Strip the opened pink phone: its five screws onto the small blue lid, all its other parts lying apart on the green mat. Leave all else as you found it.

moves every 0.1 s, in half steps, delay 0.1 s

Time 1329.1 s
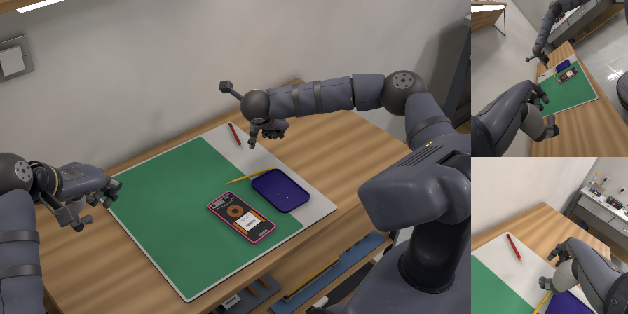C541 R521726531482598512560501580027t515517624i515575625m506543574r490540565l479539559e591661491 L444678420506599513437514423014t517474607i517432608m506457574r490460566l479461559e443672332

R485500459500464497500e516484500
R485500459500464497500
R485498459500464497500
R486500460498462496500
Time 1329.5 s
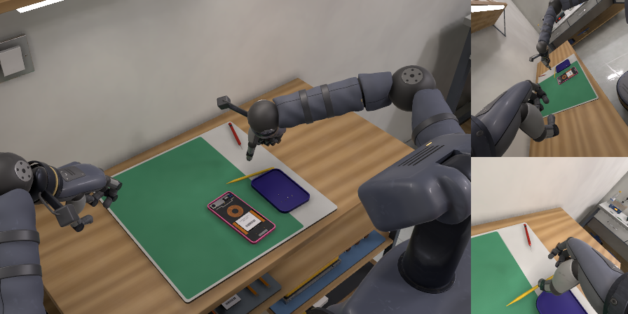C541 R518726521482598507536500593032t515515625i515579626m506543574r490540566l478539560e595658491 L444678420506599513437514423014t517474607i517432608m506457574r490460566l479461559e443672332

R486500460498462496500
R485500459500464497500
R485498459500464497500
R486498460500464497500e508492499
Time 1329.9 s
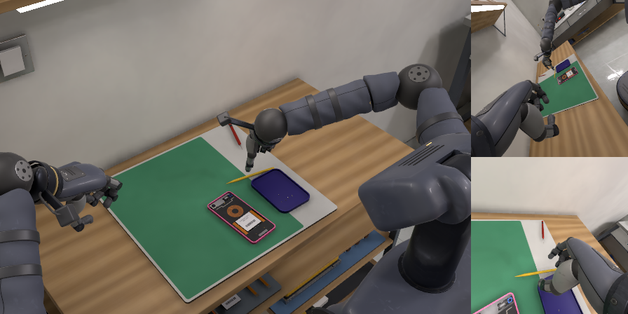C541 R514726512484599502509499600032t515515625i515579626m506543574r490540566l478539560e598657492 L444678420506599513437514423014t517474607i517432608m506457574r490460566l479461559e443672332

R486500460500464497500e508492499
R485500459500464497500e507498501
R485500459500462497500e507498501
R485500459500462497500e506496499
